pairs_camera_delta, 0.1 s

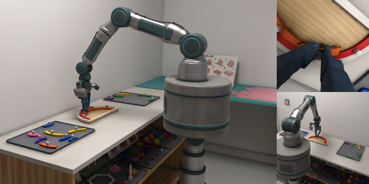R -318 101 1843, -1 97 22, -18 22 -96, 10. Base. Camera 1332, 2 -97 -23

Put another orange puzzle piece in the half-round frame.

position x=+0 y=+5 z=+1 rotation rx=+0.1 ry=+0.0 rz=+0.1 grip=-2 | base forward=+0 left=+0 turn_left=+0.0
